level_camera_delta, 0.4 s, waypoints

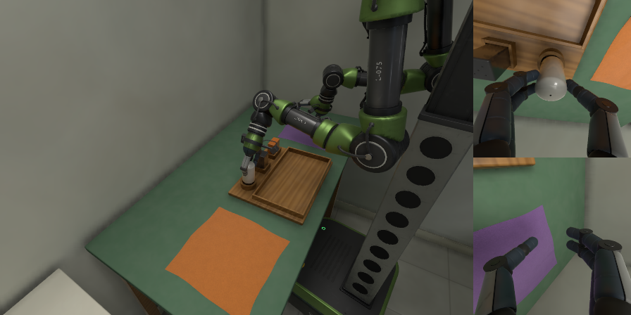R 261 564 1007, -55 70 46, -53 -72 46, 44, tips 0 -31 145, 12 30 147, -12 30 147. L 12 578 682, -16 98 8, -43 0 -90, 38, tips 0 28 145, 12 -28 147, -12 -27 147. Base. Camera 1467, -3 61 79, 100 5 0

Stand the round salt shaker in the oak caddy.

R500500500500500500501t500501500i500500500m500500500 L500513499501500500485t500490498i500508498m500508498
